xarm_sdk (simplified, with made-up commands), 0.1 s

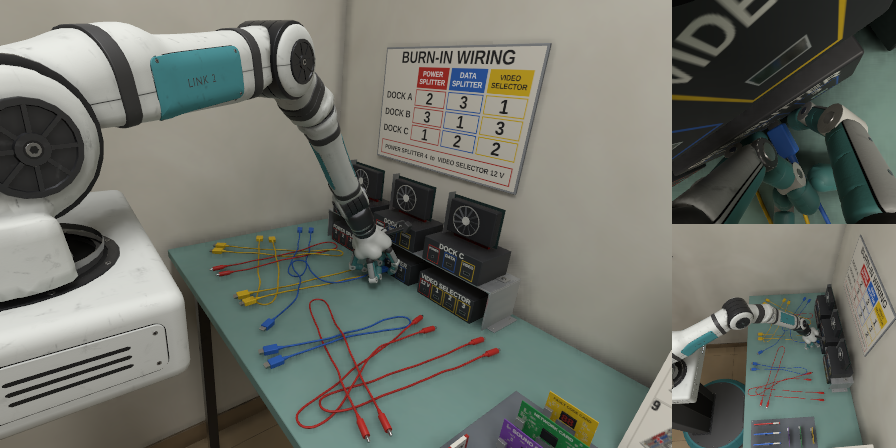R 766 291 822, 53 1 -85, -85 0 -53, 38, tips 0 28 100, 18 -5 147, 16 22 108, -16 22 108, -21 -9 145. Base. Camera 106 -379 1305, 55 75 -36, 82 -57 6
arm.set_servo_cartesian([766.4, 291.0, 822.0, -148.1, 0.2, -89.6])
arm.set_gripper_position(206)
arm.move_thumb(0.0, 27.7, 100.3)
arm.move_index(17.9, -5.4, 147.0)
arm.move_middle(15.7, 22.0, 108.1)
arm.move_ring(-15.7, 21.7, 108.2)
arm.move_little(-20.9, -9.2, 144.9)
base.move(0.0, 0.0, 0.0)

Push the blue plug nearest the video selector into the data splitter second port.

arm.set_servo_cartesian([761.4, 292.7, 820.3, -150.5, -0.1, -89.8])
arm.set_gripper_position(208)
arm.move_index(17.9, -5.5, 146.0)
arm.move_middle(15.7, 22.1, 108.2)
arm.move_ring(-15.6, 21.8, 108.3)
arm.move_little(-29.6, -11.6, 147.0)
